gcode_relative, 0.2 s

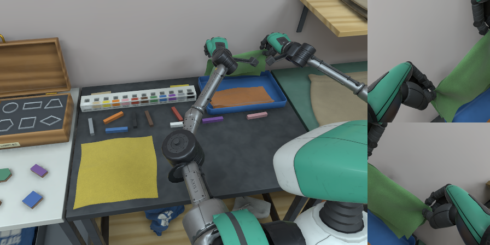R 846 -162 966, 57 -1 -82, 82 14 56, 0, tips 21 45 121, 24 58 125, 5 43 124, -13 47 121, -28 49 109. L 851 35 967, 56 -1 -83, -81 18 -56, 0, tips 17 -35 123, 21 -48 125, 3 -44 124, -12 -47 122, -27 -49 109. Base. Camera -73 355 1593, 68 -14 -72, -20 -98 1

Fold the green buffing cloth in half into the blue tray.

T1 G91 G1 X7.3 Y1.0 Z-8.1 A-0.2 B-0.7 C-0.1 S0.0
T2 G91 G1 X7.3 Y1.1 Z-8.5 A-0.3 B-0.6 C-0.1 S0.0
